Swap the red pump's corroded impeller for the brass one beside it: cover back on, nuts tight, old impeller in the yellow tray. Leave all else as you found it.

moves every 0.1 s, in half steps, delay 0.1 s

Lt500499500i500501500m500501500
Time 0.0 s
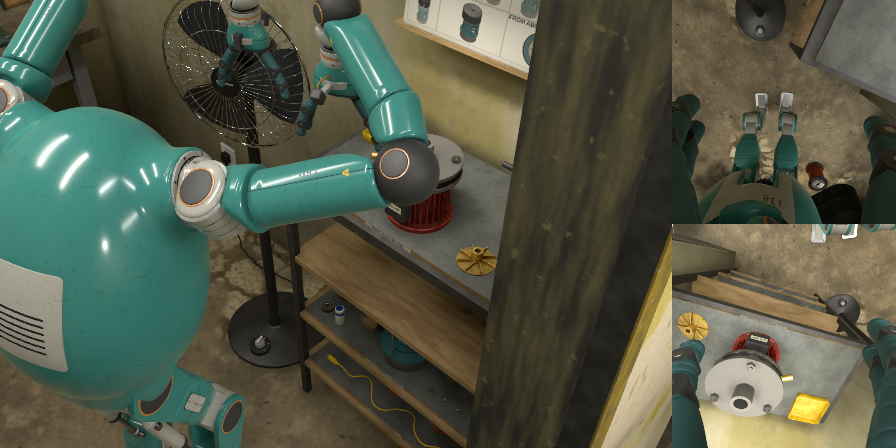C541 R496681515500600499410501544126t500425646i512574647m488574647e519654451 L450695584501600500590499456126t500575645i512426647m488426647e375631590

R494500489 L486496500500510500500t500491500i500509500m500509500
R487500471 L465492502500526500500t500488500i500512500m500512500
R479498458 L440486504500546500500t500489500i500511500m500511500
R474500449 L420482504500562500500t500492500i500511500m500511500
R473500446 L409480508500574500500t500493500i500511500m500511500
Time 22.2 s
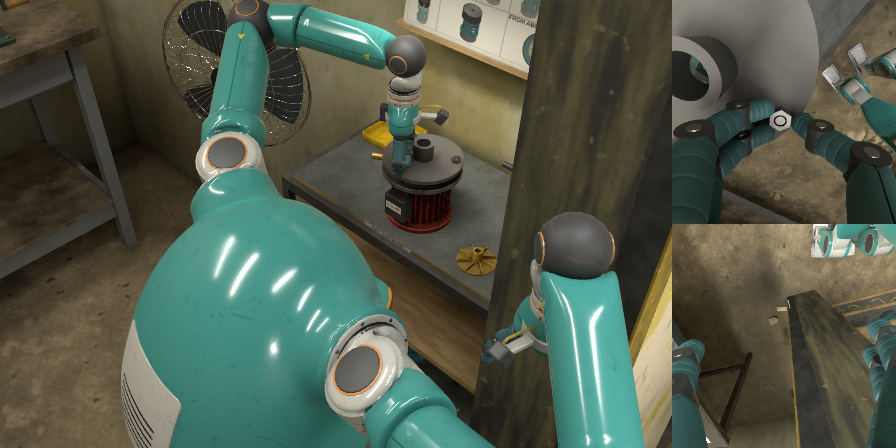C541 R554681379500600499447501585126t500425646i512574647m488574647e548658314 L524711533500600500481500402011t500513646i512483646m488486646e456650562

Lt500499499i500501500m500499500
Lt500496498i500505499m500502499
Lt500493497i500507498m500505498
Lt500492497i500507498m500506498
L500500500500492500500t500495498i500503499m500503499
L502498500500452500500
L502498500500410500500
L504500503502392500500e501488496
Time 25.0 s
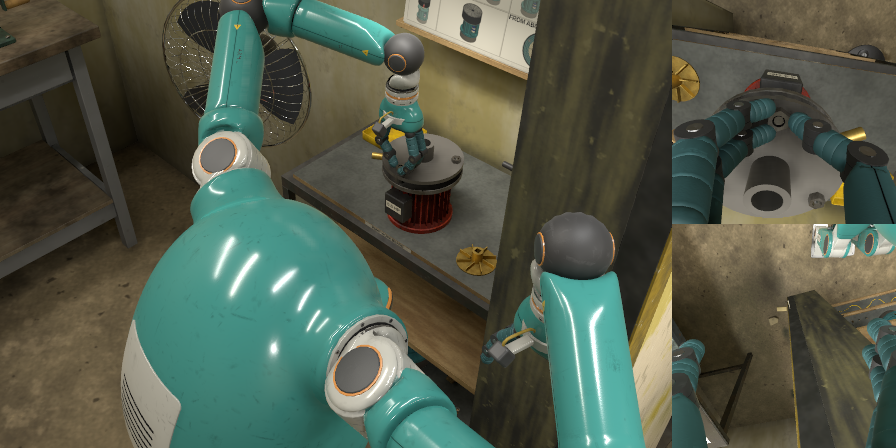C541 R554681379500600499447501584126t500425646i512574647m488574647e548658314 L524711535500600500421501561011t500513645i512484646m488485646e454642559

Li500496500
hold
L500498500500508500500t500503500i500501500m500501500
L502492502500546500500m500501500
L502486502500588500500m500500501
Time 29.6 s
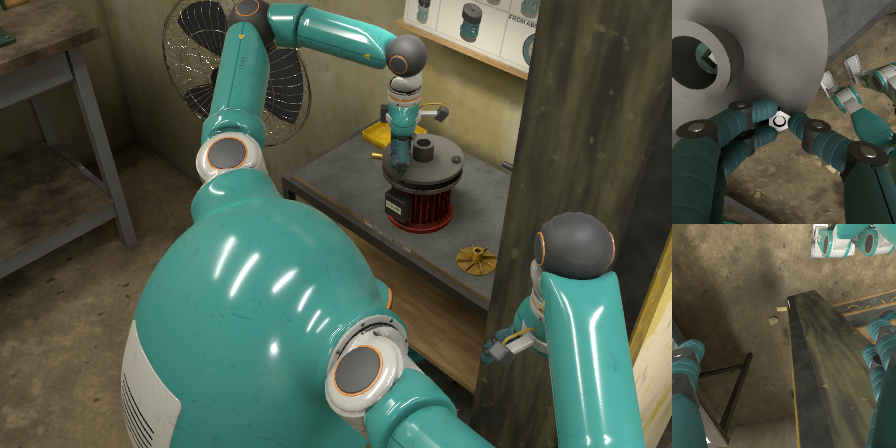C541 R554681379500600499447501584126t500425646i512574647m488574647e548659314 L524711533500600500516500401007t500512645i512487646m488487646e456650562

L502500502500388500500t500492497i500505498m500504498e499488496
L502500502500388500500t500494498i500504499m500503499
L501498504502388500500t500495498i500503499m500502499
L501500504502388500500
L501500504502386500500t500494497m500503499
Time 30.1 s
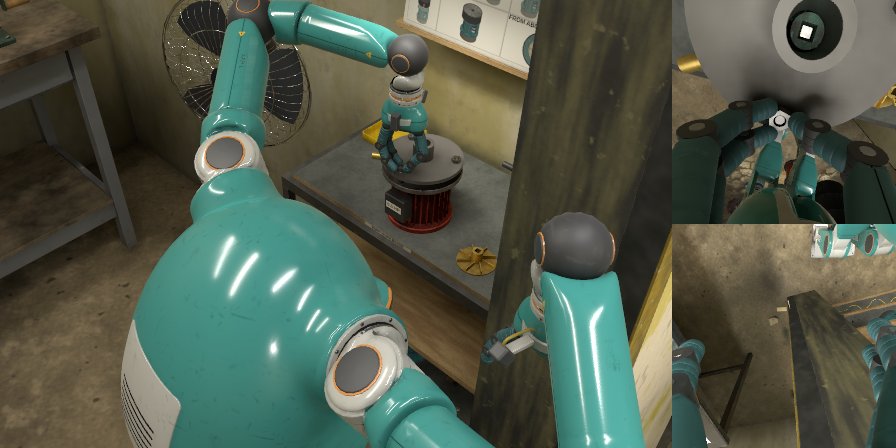C541 R554681379500600499447501584126t500425646i512574647m488574647e548658314 L525711534500600500594500465008t500512645i512487646m488487646e456648561

L499500504502386500500t500493497i500504498m500504498e499490496
L497500504502388500500t500492497i500505498m500505498
L497500504500388500500
L497500504500388500500e497490495
L495500503502388500500
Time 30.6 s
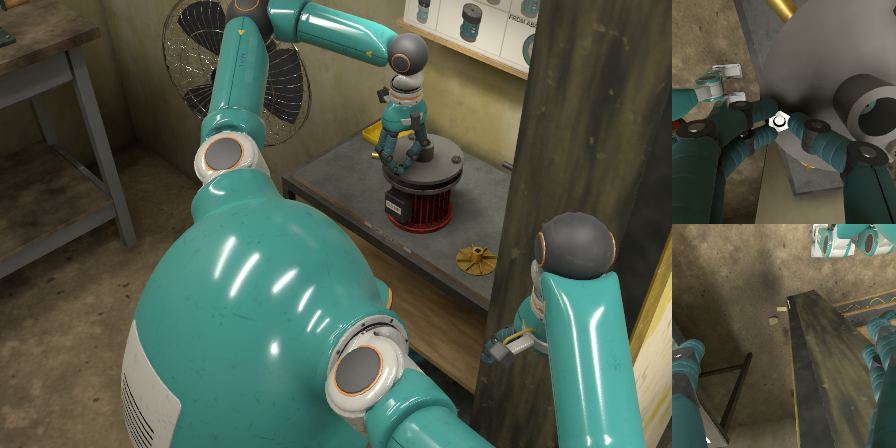C541 R554681379500600499447501584126t500425646i512574647m488574647e548659314 L525711535500600500577500564007t500511645i512487646m488487646e455646560

L495498503502386500500
L496498501500386500500
L496500501500388500500e497488495
L494500499500390500500
L496500499502388500500t500495498i500504499m500504499
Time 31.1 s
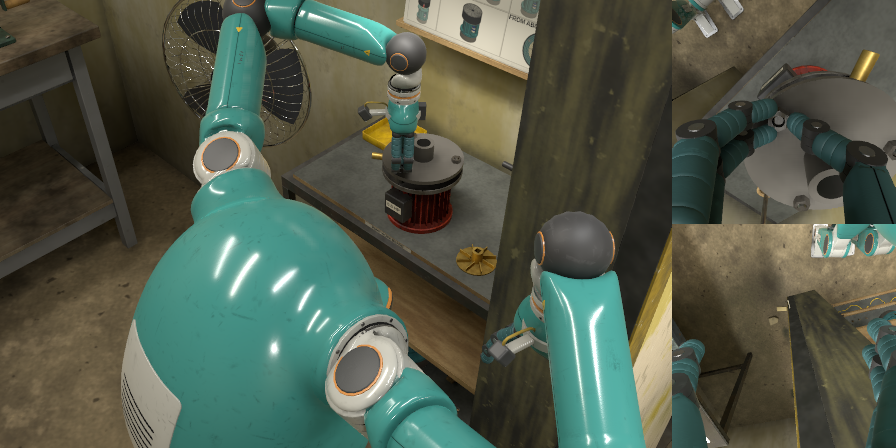C541 R554681379500600499447501584126t500425646i512574647m488574647e548658314 L524711535501600500481500598007t500511645i512487646m488487646e454644559

L496500499500388502500t500498499i500502499m500502499
L496500497500396500500t500501500i500499500m500499500
L498500498500434500500t500502500i500498500m500498500
L498500500500476500500t500503500i500497500m500497500
Lt500504500i500496500m500497500
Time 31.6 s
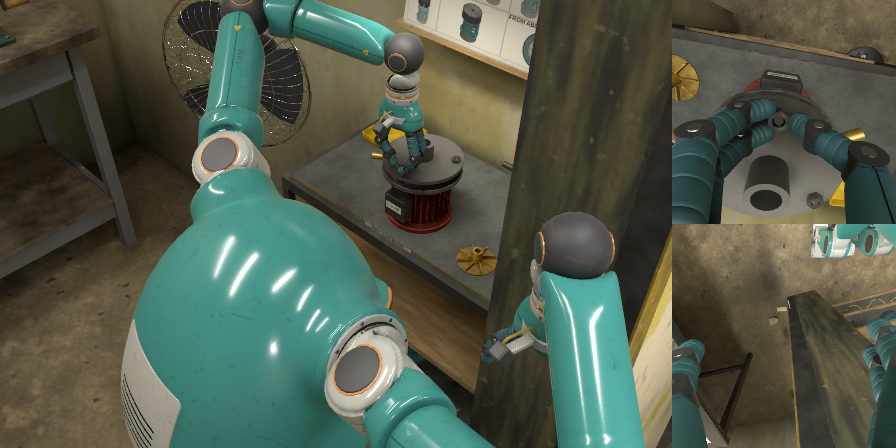C541 R554681379500600499447501584126t500425646i512574647m488574647e548658314 L523711535500600499421500562012t500513645i512485646m488485646e454643559

Lt500503500m500497500
L502498500500508500500i500497500
L502492500500548500500i500499500e503494496
L502486500500590500500t500502500i500501500m500501500e500496498
L500486498500608500500t500503500m500501500e502502500
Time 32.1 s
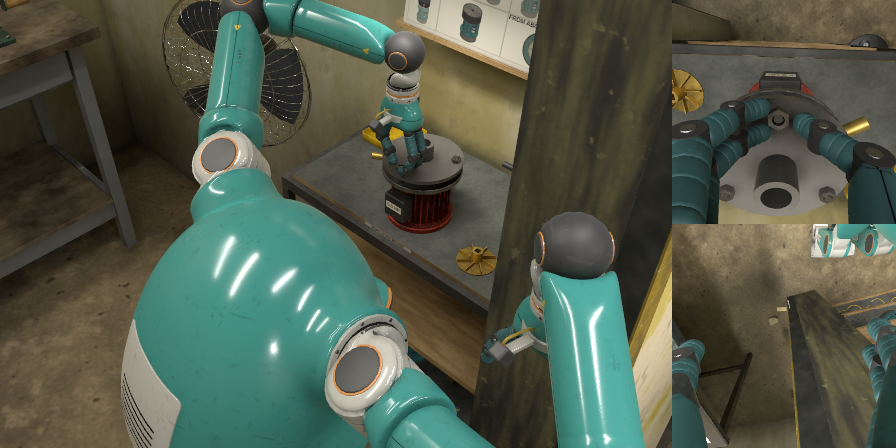C541 R554681379500600499447501585126t500425646i512574647m488574647e548659314 L524709535500600500447500585018t500517645i512481646m488482646e454643559

L498490498498612500500i500501500m500500501e498504502
L500494498498612500500
L502496498500612500500
L502500498500612500500
L503502496498614500500e506508503
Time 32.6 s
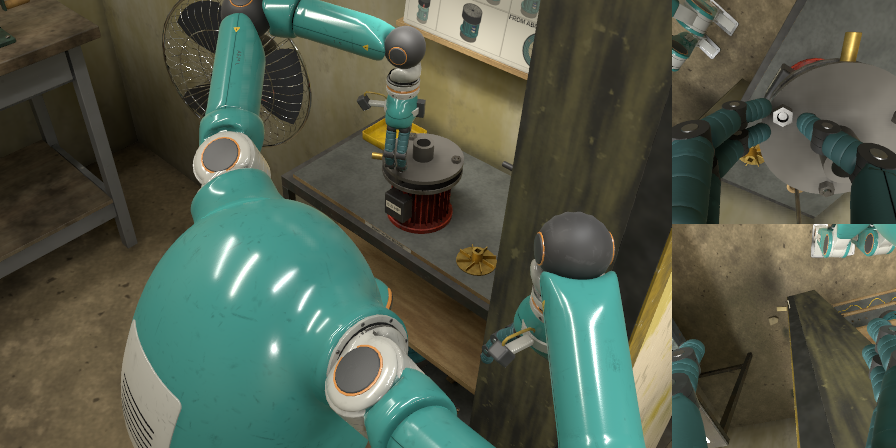C541 R554681379500600499447501584126t500425646i512574647m488574647e548659314 L524708534500600500548500588020t500519645i512482646m488482647e454645560

L503500496498612500500
L502500498500612500500
L500502498500614500500e504504501
L501500496498614500500
L501498496498612500500
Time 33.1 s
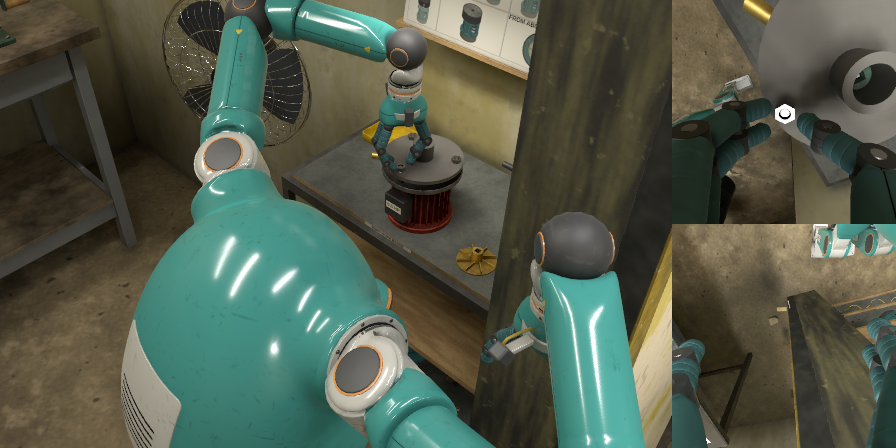C541 R554681379500600499447501585126t500425646i512574647m488574647e549659314 L524708533500600500600500501020t500519645i512482646m488482647e455647560

L500498498500612500500
L498502498500612500500e502506502
L498502498498612500500
L500504500498612500500
L502510502498612500500e502506502
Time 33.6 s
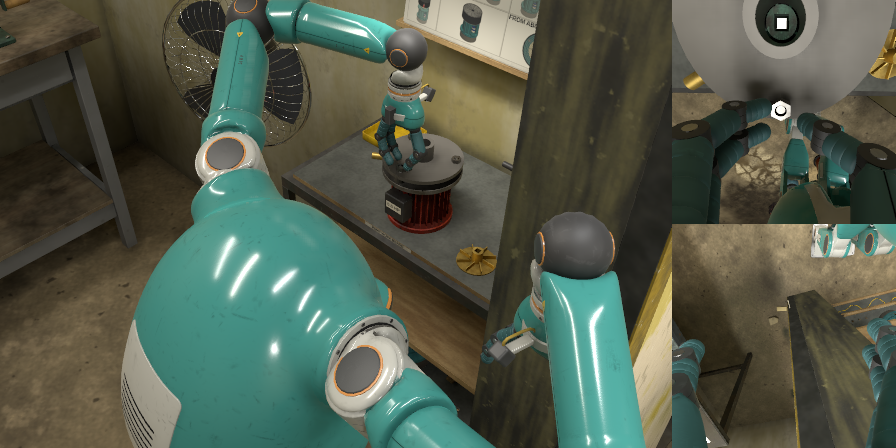C541 R554681379500600499447501584126t500425646i512574647m488574647e548659314 L524708533500600500550500414020t500519645i512482646m488482647e456649561

L500514502498614500500e502508502
L498514502500604500500t500496500i500503500m500505499e499510504
L498512502500564500500i500504500m500506499e500506502
Lt500496501m500506500e498498500
L500500500500504500500t500496500i500501500m500505500
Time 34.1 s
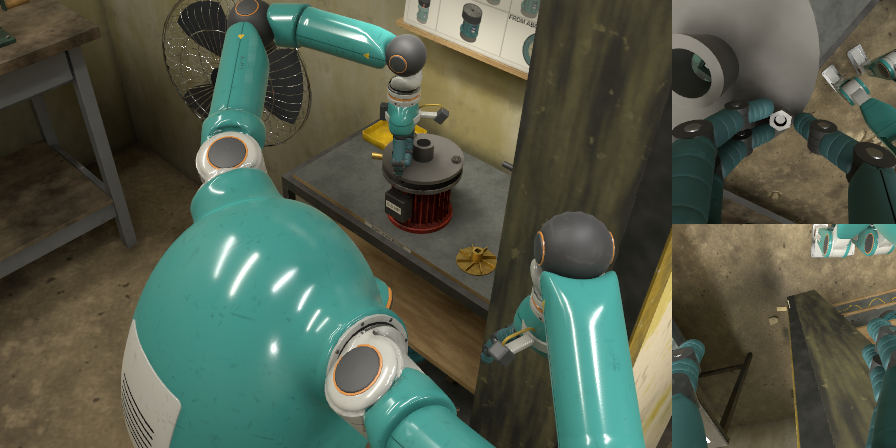C541 R554681379500600499447501584126t500425646i512574647m488574647e548658314 L524711533500600500481500402013t500516645i512485646m488487646e456651562

Lt500495500i500499500m500505500
Lt500494500m500499500
Lt500498499i500502500m500502499
Lt500495497i500506498m500505497
Lt500493496i500509498m500509497
Li500507497m500508497
L500500500500492500500t500495498i500504499m500505499
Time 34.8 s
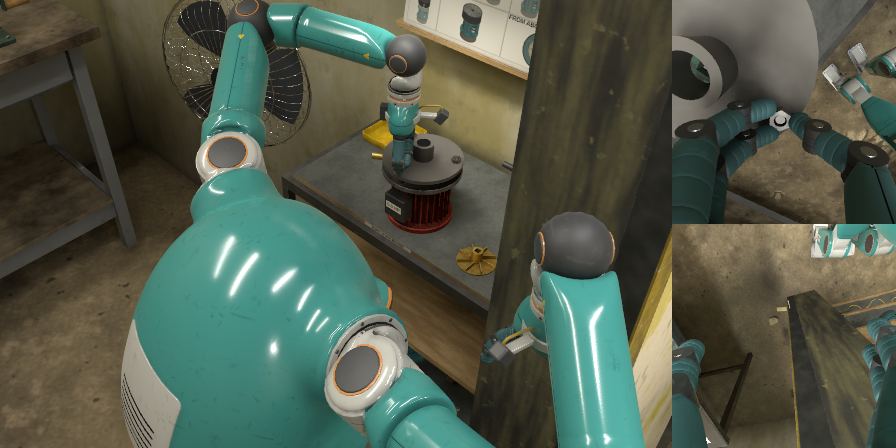C541 R554681379500600499447501585126t500425646i512574647m488574647e548658314 L524711533500600500481500402007t500512645i512486646m488489646e456651562

L502500500500452500500i500503499
L502500498500410500500
L502500500500390500500
L504500501502388500500e501488496
L504500503502388500500t500493497i500504498
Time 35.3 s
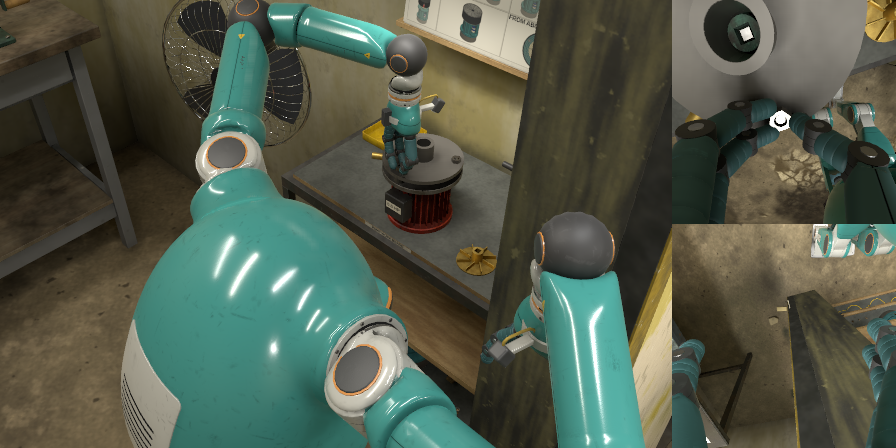C541 R554681379500600499447501584126t500425646i512574647m488574647e548658314 L525711533500600500554500416008t500513645i512486646m488489647e456650561

L504500503502388500500t500492497i500505498m500506497
L501500504500386500500
L501500504500388500500i500505498m500507497e499490496
L501500504502386500500
L499500504502388500500
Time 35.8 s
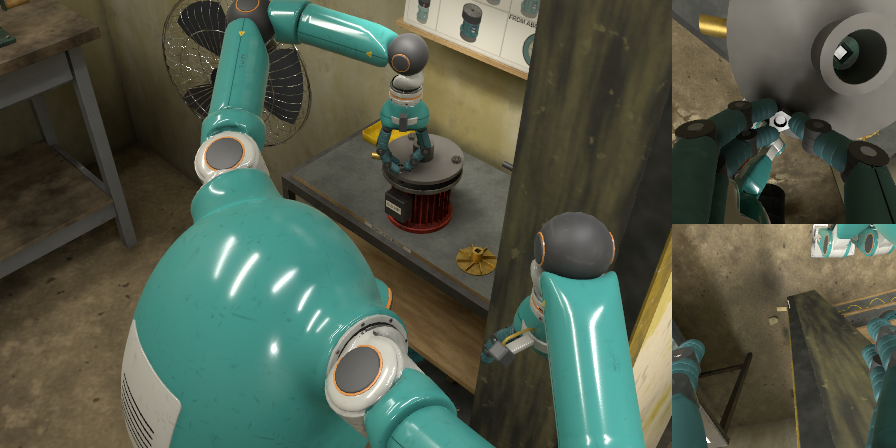C541 R554681379500600499447501585126t500425646i512574647m488574647e548659314 L525711534500600499600500507007t500512645i512486646m488489646e456648561

L499500506502388500500
L497500506502388500500e497490495
L497500504502386500500
L495500503502388500500
L495500503500388500500
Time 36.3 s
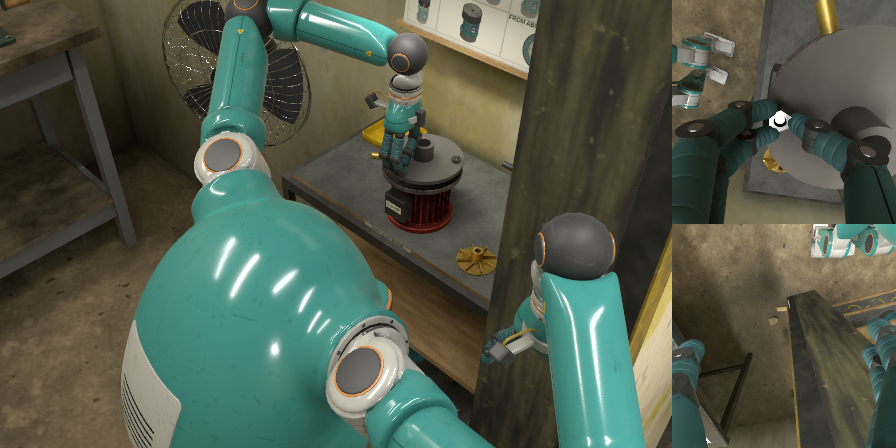C541 R554681379500600499447501584126t500425646i512574647m488574647e549659314 L525711535500600500544500590007t500512645i512487646m488489646e455646560

L495500503500386500500e495488495
L494500501502388500500
L494500499502388502500t500495498i500504499m500506498
L496502499500388502500t500498499i500502499m500502499
L496500499500396500500t500501500i500499500m500499500e497490495
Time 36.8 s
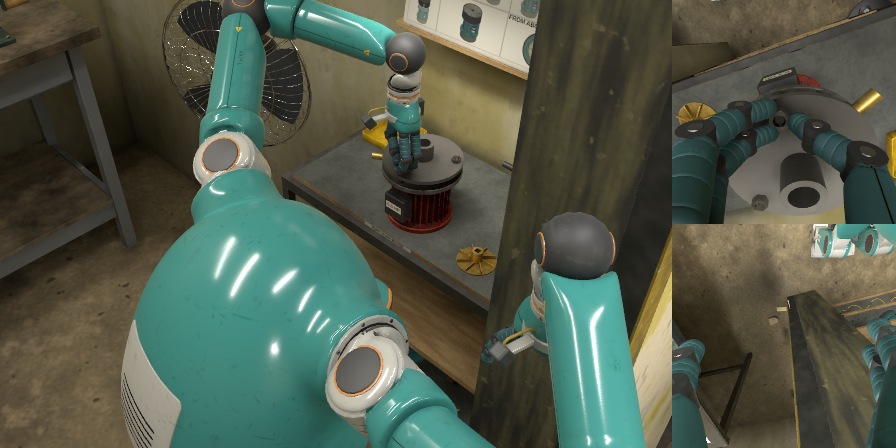C541 R554681379500600499446501584126t500425646i512574647m488574647e548659314 L524711535500600500442500582008t500512645i512486646m488488647e454644559

L496500499502436500500t500502500i500498500m500498500
L498502500500476500500t500504500i500497500m500497500
L500502500500496500500t500504500i500496500m500497500
hold
L500498500500508500500m500498500
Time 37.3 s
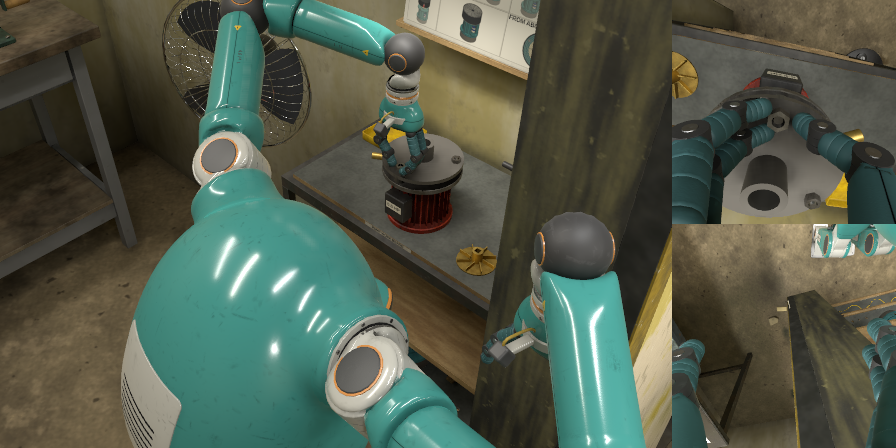C541 R554681379500600499447501584126t500425646i512574647m488574647e548659314 L524711535500600500421500561017t500516645i512481646m488484647e454643559

L502490500500546500500t500501500i500500499
L502484500500586500500i500503500
L500486498498604500500i500503500
L498490498498608500500t500502500i500501501m500499500e496502501
L498494498500608500500
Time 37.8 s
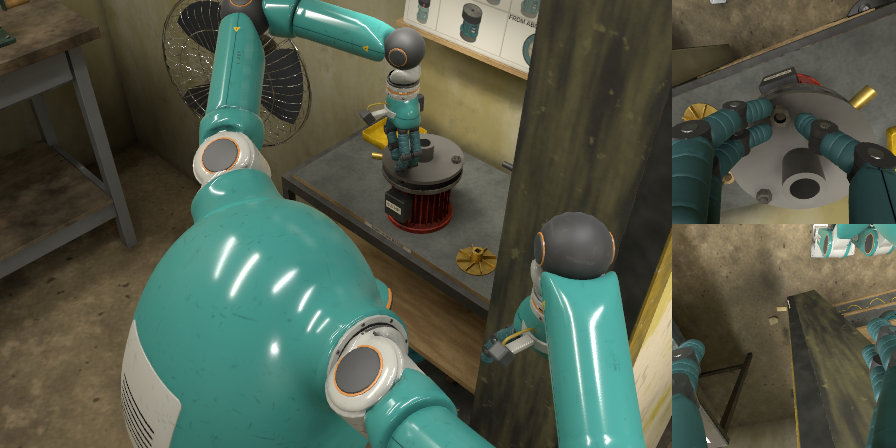C541 R554681379500600499447501584126t500425646i512574647m488574647e548659314 L524708535500600500483500598018t500518645i512483646m488483647e453644559

L501496496500608500500
L502500498500608502500i500499500
L504500499500608500500e506506503
L504500499498608500500
L503500496498608500500
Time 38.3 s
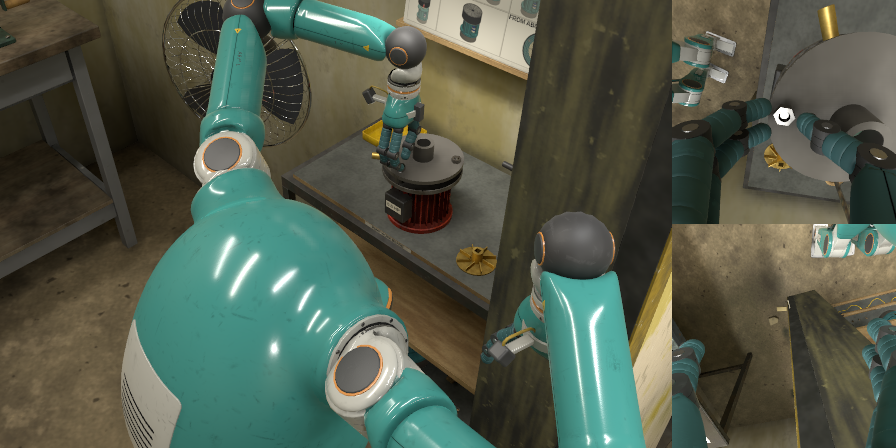C541 R554681379500600499447501584126t500425646i512574647m488574647e548658314 L524707534500600500574500567020t500519645i512482646m488482647e455646560

L500502498498608500500e504504501
L500500498500608500500
L504504499500608500500
L504510501498608500500
L502514500498608500500e502508502
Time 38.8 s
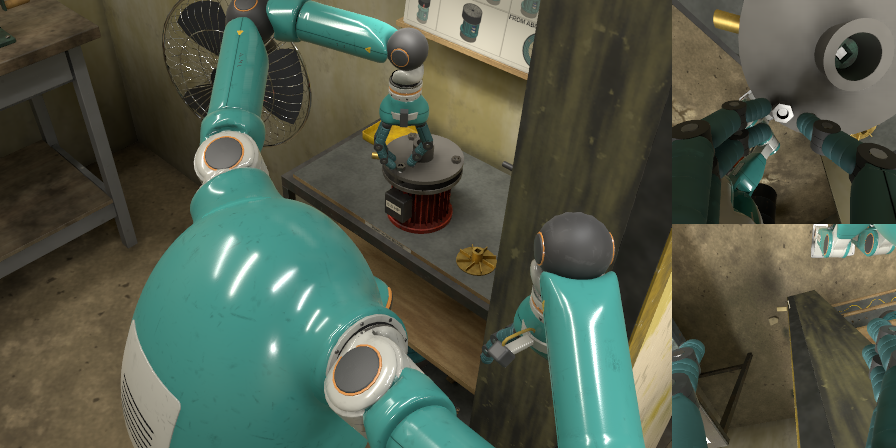C541 R554681379500600499447501584126t500425646i512574647m488574647e548658314 L525709534500600500596500472020t500519645i512482646m488482647e456648561

L500516500500602500500t500496500i500504500m500505500
L498510498500562500500
Lt500495500i500505500m500506500
L500502500t500495500i500505500m500506500
L500502500500500500500t500496500i500499500m500506500
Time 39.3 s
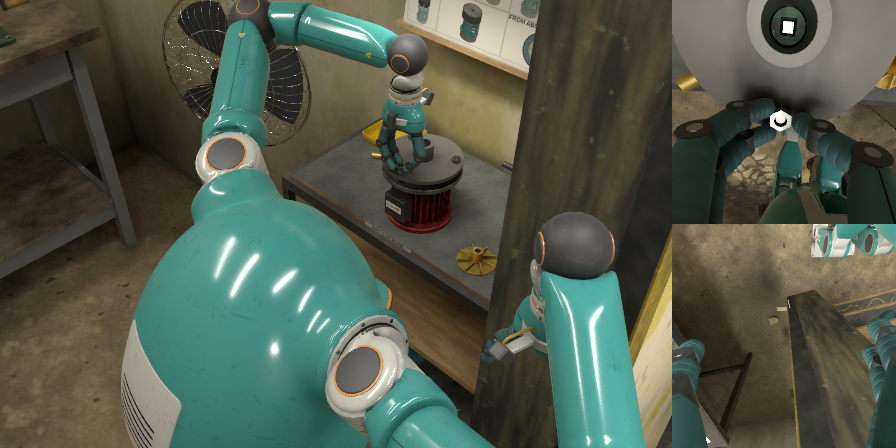C541 R554681379500600499447501585126t500425646i512574647m488574647e548659314 L525711534500600500572500430010t500514645i512486647m488488647e456649561

Lt500501500m500506499
Lt500501500m500507499
Lt500497499i500504499m500504498
L502500500t500493497i500507498m500506497
Lt500490496i500508497m500507496
L502498500500492500500t500493498i500505499m500506498
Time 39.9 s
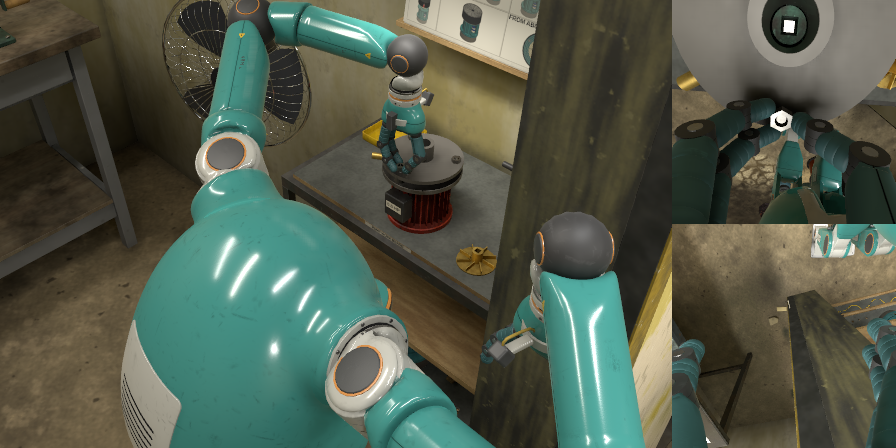C541 R553681379500600499447501584126t500425646i512574647m488574647e548659314 L525711533500600500572500430008t500513645i512486646m488491647e456650561

L502498502500454500500t500493498i500505499m500507498
L504498503500414498500t500494498i500504499m500506498
L501500504502396498500e499490496
L501500504502392500500t500493497i500505498m500507497
L501500504500390500500t500492497i500506498m500508497
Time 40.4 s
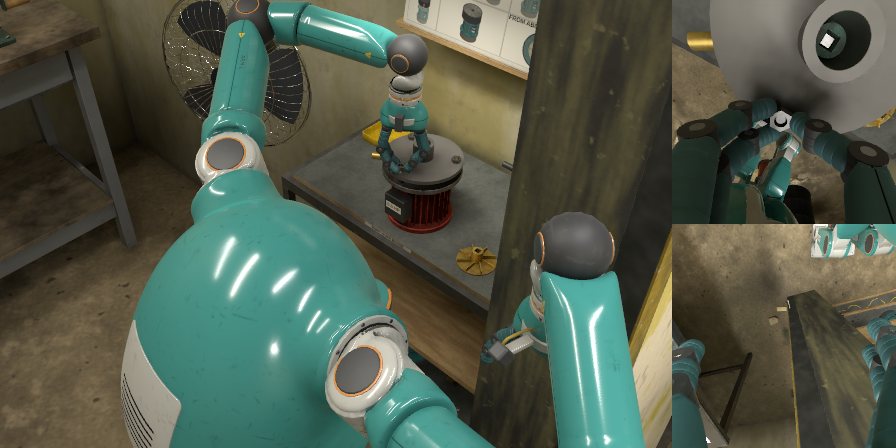C541 R553681379500600499447501584126t500425646i512574647m488574647e548659314 L525711534500600500599500487007t500513646i512486647m488490647e456648561

L499500506500390500500m500508496
L499500506502390500500e497488495
L497500506502390502500
L497500506502390500500i500506498
L495500505502392500500
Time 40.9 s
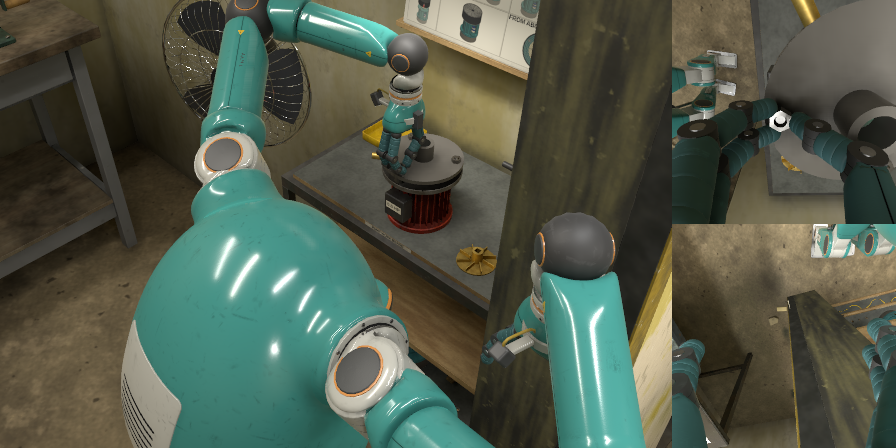C541 R554681378500600499447501585126t500425646i512574647m488574647e548659314 L525711535500600500562500578007t500512645i512487647m488490647e455646560

L495500503500392500500e494492497
L493500503500390500500
L494500501502390500500
L494502501502398502500e499490496
L496502499500438502500
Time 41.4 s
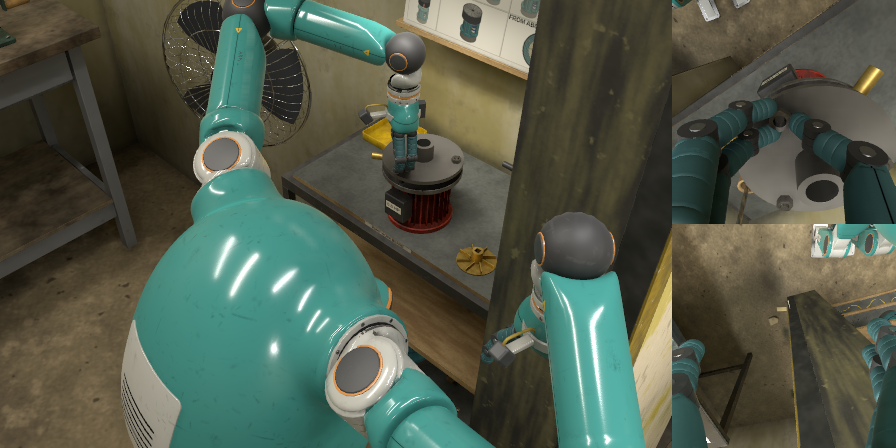C541 R554681379500600499447501584126t500425646i512574647m488574647e548659314 L524711535500600500466500594006t500512645i512486647m488490647e454644559

L498500500500476500500
L498500500500496500500
Lt500495498i500505498m500506498
L498498500t500494497i500506497m500507497
L498490500t500493497i500507497m500508497
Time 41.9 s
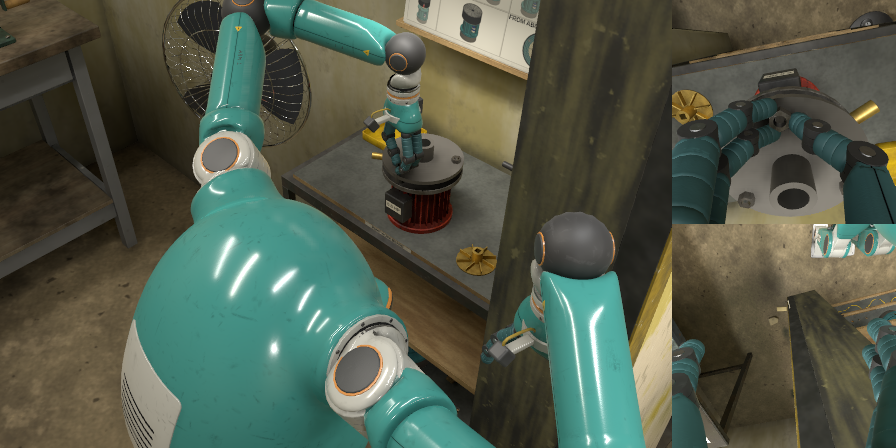C541 R554681379500600499447501584126t500425646i512574647m488574647e548659314 L524711535500600500448500586007t500512645i512486647m488490647e454644559

L498480500500504500500t500492497
L504474501500514500500t500493497i500505498m500507497
L511474498500532500500t500494498i500504499m500505498
L521484496500562500500
L529494495498588500500
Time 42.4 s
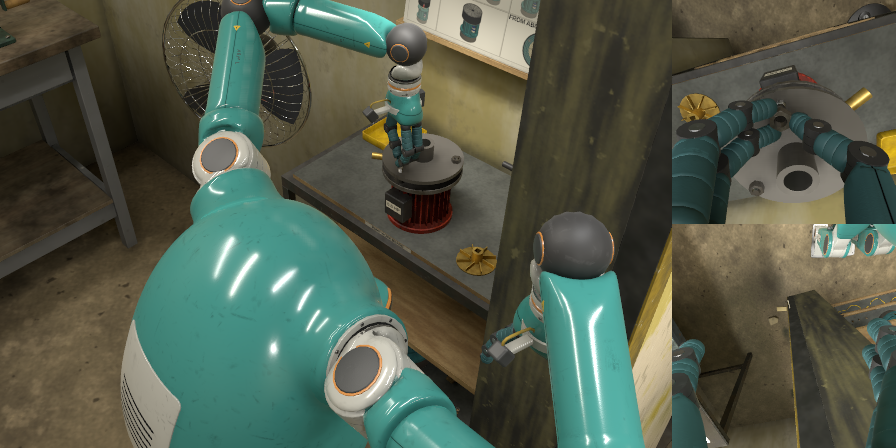C541 R553681379500600499447501584126t500425646i512574647m488574647e548659314 L525705535500600500465500594007t500513645i512486646m488491647e456643559

L532500493498600502500i500505498e535502498
L534500494500604500500t500493497i500506498m500506498e535500496
L534500494500602498500t500492497i500507498m500507498e533504498
L534502494500604500500t500491496e535508498
L532502493498604500500m500507497e533508498
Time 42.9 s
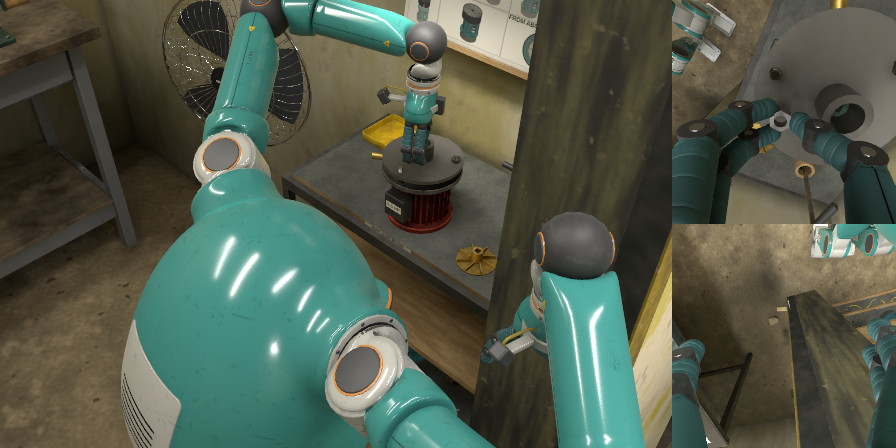C541 R554681379500600499447501584126t500425646i512574647m488574647e548658314 L534705533500600500555500584007t500512645i512487646m488491647e465644558

L530508493498600500500e533512498
L525514494500578498500
L517530497500554500500
L508526499500530498500t500493498i500506498m500506498
L502524500500510500500t500496499i500504499m500504499
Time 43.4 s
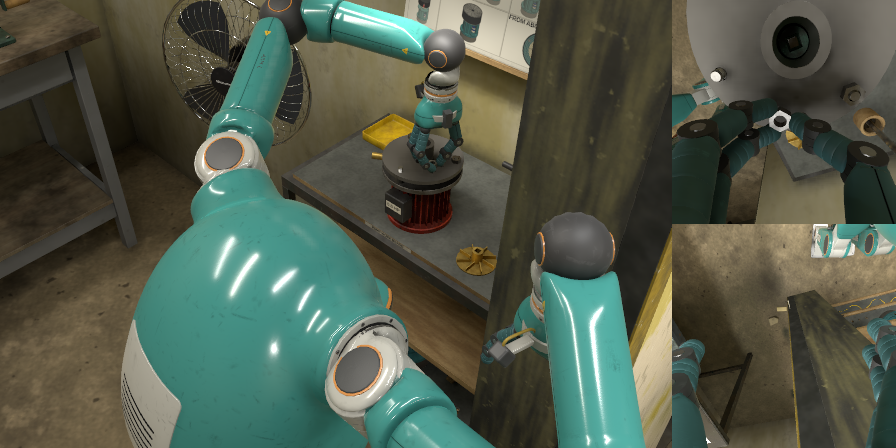C541 R554681379500600499447501585126t500425646i512574647m488574647e548659314 L541709532500600500596500527006t500512645i512487647m488491647e472648558

L500512500t500499499i500501499m500501499
L500504500t500500499i500499500m500499500
Lt500502500i500498500m500498500
Lt500503500i500497500m500496500
Lt500504500i500496500m500495500
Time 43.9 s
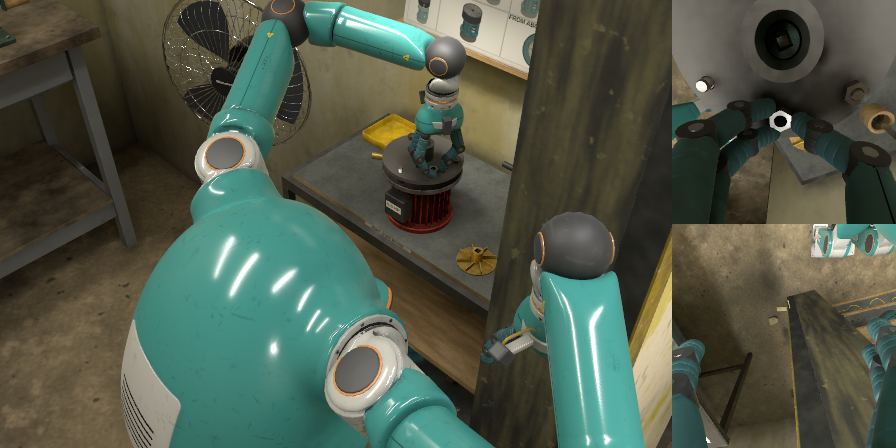C541 R554681379500600499447501584126t500425646i512574647m488574647e548658314 L541712532500600500597500525009t500514645i512485647m488490647e472648558

Lt500509500i500491500m500487500
Lt500510500i500491500m500487500
Lt500510501i500492500m500488500
Li500494500
Lt500502501i500501500m500498500
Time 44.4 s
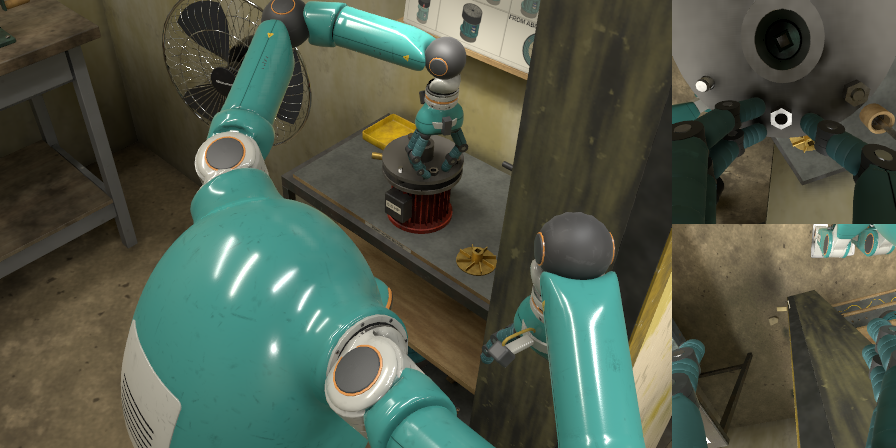C541 R554681379500600499447501584126t500425646i512574647m488574647e548658314 L541712532500600500597500525031t500524645i512475646m488476646e472648558

L500502500t500498500m500503500
Lt500494499i500506499m500507499
Lt500492497i500507498m500508498
Lt500492498m500507499
Lt500494499i500505499m500505499
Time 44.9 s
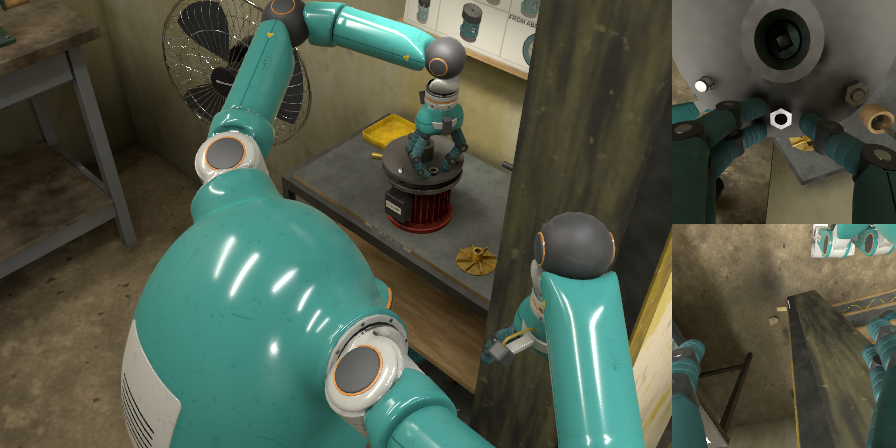C541 R554681379500600499447501584126t500425646i512574647m488574647e548659314 L541712532500600500597500525020t500518643i512480645m488481645e472648559

Lt500505503i500498502m500497502
L500488500
L500468500t500507502
L504458503500520500500t500501500i500500501m500500501
L509460506500556500500i500501500m500501500
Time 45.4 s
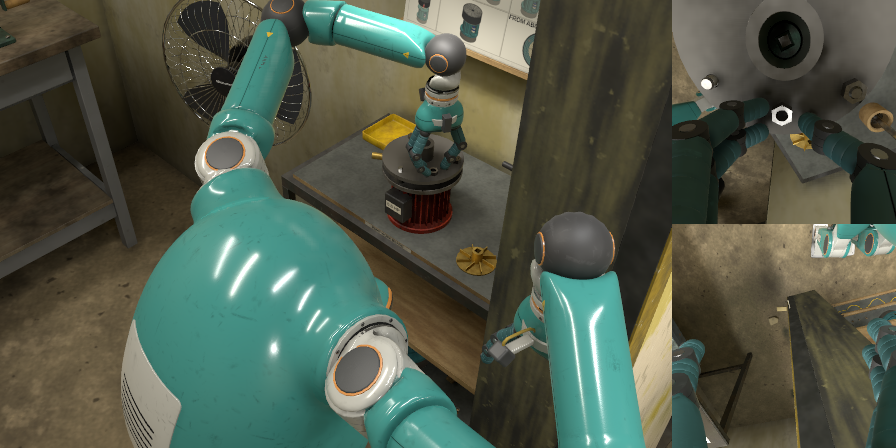C541 R554681379500600499447501584126t500425646i512574647m488574647e548658314 L541707532500600500597500523025t500522646i512480647m488479647e472647558

L513474508498584500500
L514488511498596500500e508504499
L514496513500598500500e510506500
L512498512500600500500e510510502
L512500510498600500500e510512502
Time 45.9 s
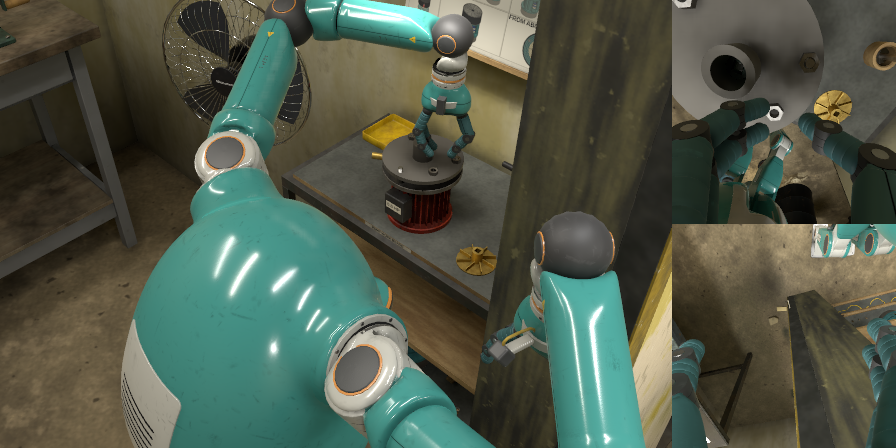C541 R554681379500600499447501584126t500425646i512574647m488574647e548659314 L544703534500600500584500446023t500520645i512481647m488480647e474649558

L514496511498600500500
L514498511500600500500
L514498511500600498500
L512500510500600500500
L512500512500600500500e510510500
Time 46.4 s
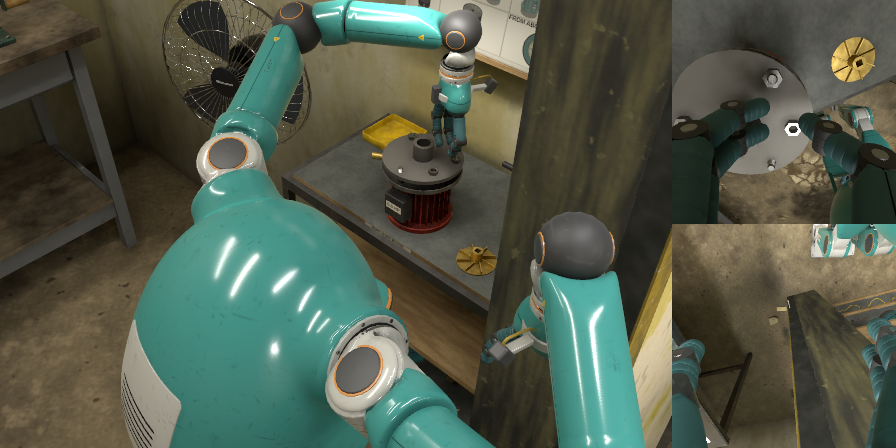C541 R554681379500600499447501584126t500425646i512574647m488574647e548659314 L548702537500600500506500400023t500520645i512481647m488480647e477653558

L512498512498600500500e511504498
L512498510498598500500
L513500508500588500500
L511500508500572500500
L505498505500548500500
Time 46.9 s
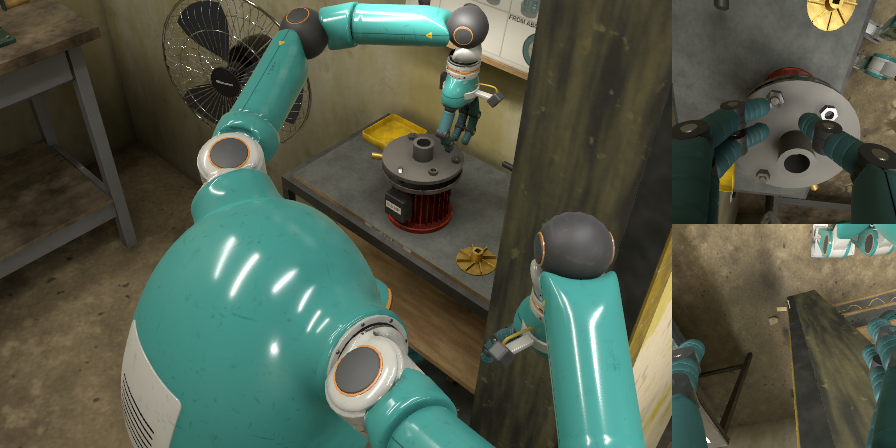C541 R554681379500600499447501584126t500425646i512574647m488574647e548659314 L551702540500600500427500432023t500520645i512481647m488480647e480655558

L502500502
L500500500500504500500
hold
hold
L500516502500524500500
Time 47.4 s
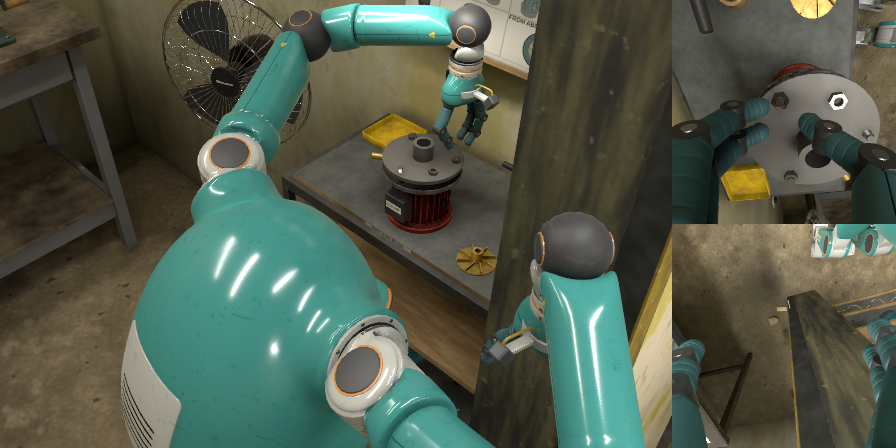C541 R554681379500600499447501584126t500425646i512574647m488574647e548659314 L552701541500600500417500444023t500520645i512481647m488480647e481655558

L500534502500548500500
L499538504498546500500
L500532502498534500500e493510505
L500528500500520500500
L500522500t500496500i500505500m500505500
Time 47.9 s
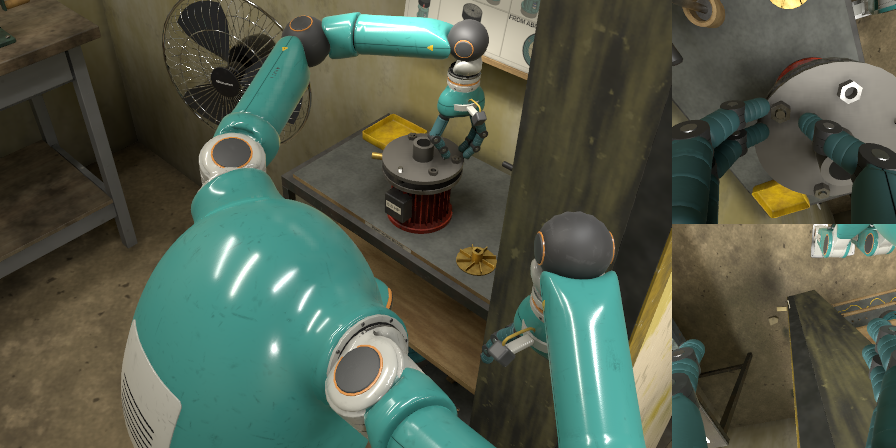C541 R554681379500600499447501584126t500425646i512574647m488574647e548659314 L552710541500600500403500474023t500520645i512481647m488480647e480659559

L500514500m500506500
L500504500t500496500i500505500m500506500
L498504500500500500500t500495500i500501500m500506500
Lm500506500
Lt500496500m500501500
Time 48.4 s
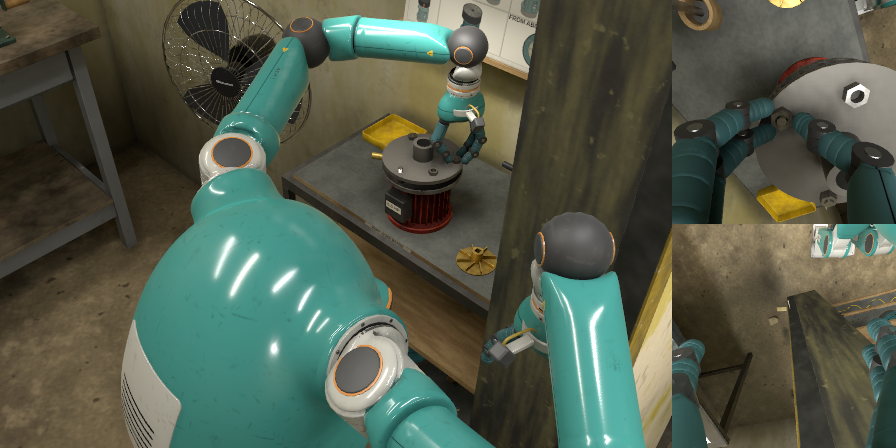C541 R554681379500600499447501584126t500425646i512574647m488574647e548659314 L552711541501600500403501475011t500514646i512484647m488487647e480660559

Lt500499499i500503499m500502499
L498504502t500496498i500506498m500504498
L498504502500490502500t500496498m500505498
L498502500500450502500
L498502500500408502500
L500502500502388500500
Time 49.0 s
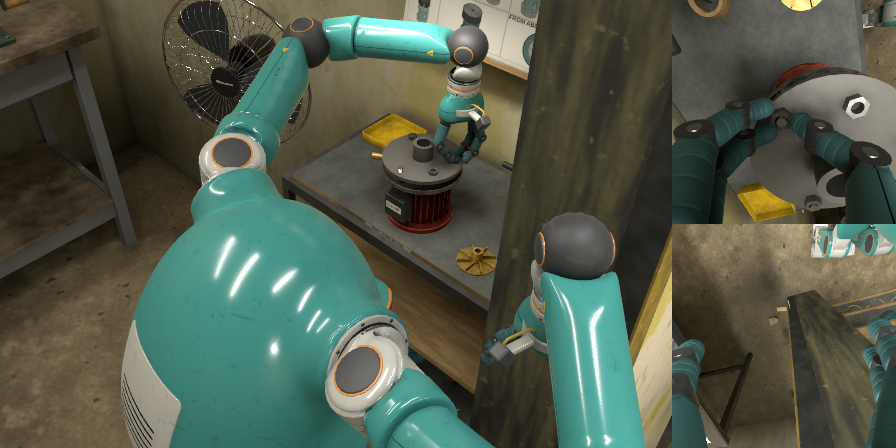C541 R554681379500600499447501584126t500425646i512574647m488574647e548659314 L552712541500600499417500444009t500513645i512486646m488488646e480659559

L502502498502382500500t500496499i500503499e503490496
L502502498500382500500t500495498i500504499m500504499
L504502499500384500500t500494498m500505499
L504502499502384500500i500505498m500505498e503486494
L504502501502384500500
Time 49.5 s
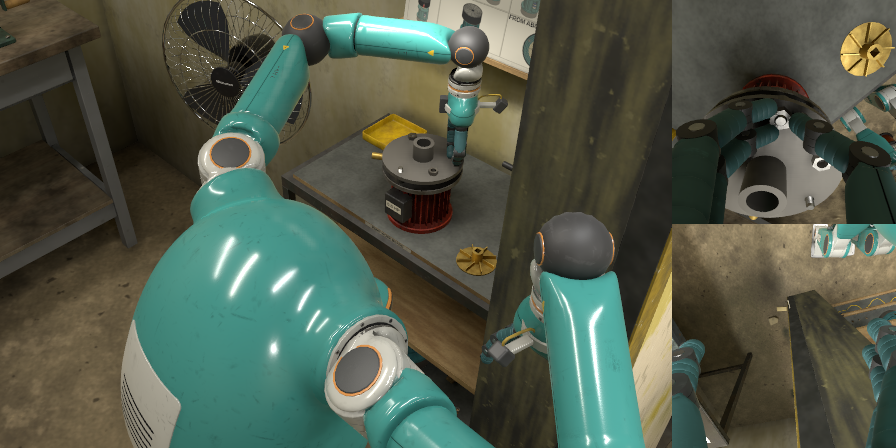C541 R553681379500600499447501584126t500425646i512574647m488574647e548658314 L553711541500600500512500401008t500512645i512486646m488489646e480656558

L504502501500384500500
L504502503500382500500
L504502503500382500500e501488496
L503502505502386500500
L503502505502384500500
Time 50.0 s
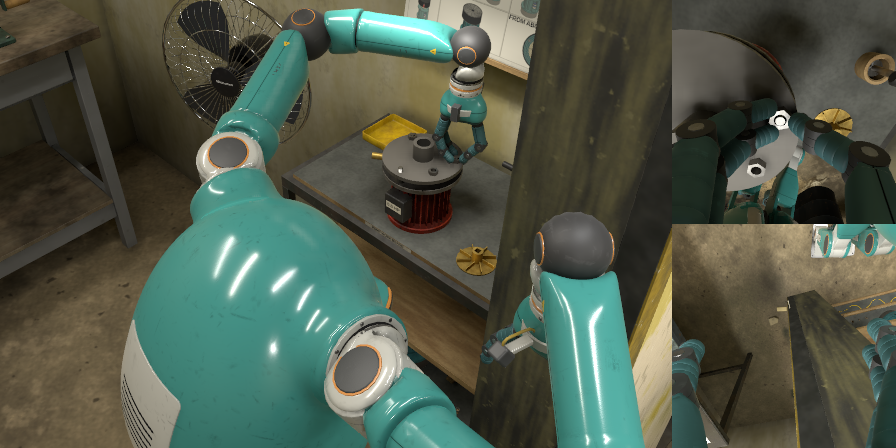C541 R553681379500600499447501584126t500425646i512574647m488574647e548658314 L553711541500600500594500465007t500512645i512486646m488489646e481654557

L501502504500382500500
L501502506500384500500e497482495
L499502506502384500500
L499502504502384500500
L497502506500384500500t500494498m500507498
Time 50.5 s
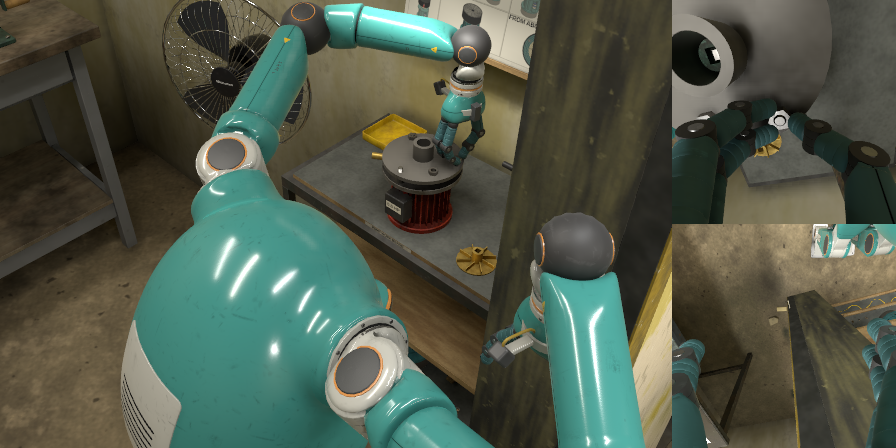C541 R554681378500600499447501585126t500425646i512574647m488574647e549659314 L553711542500600500574500567007t500512644i512486646m488488646e480650556

L497502504500384500500
L497502504502384500500
L495502503502382500500e497484495
L496502501500384500500t500496498i500504499m500505498
L496502501500384500500t500499499i500502499m500502499
